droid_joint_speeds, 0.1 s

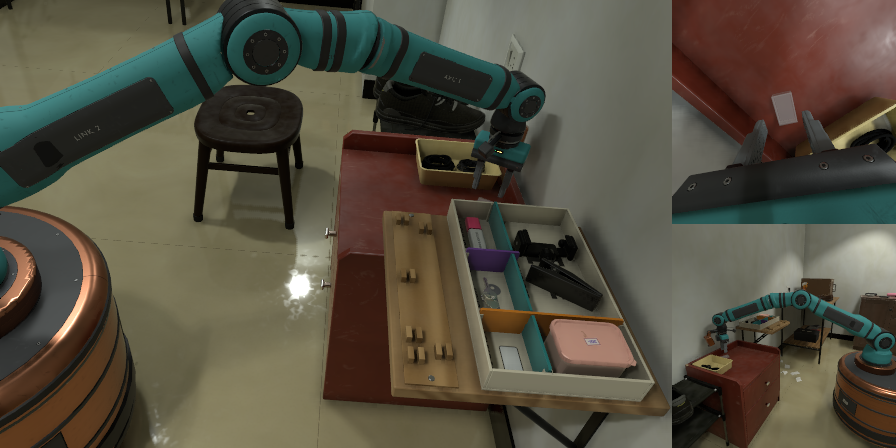R joints -21 60 49 0 70 -43, 1065 378 523, 0 0 -100, -90 44 0, 50. Base. Camera 691 -646 1209, 3 78 -63, 100 3 8

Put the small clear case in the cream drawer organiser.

[0.00, 0.10, 0.03, 0.00, -0.13, 0.00, 0.55, 0.000, 0.000, 0.00]
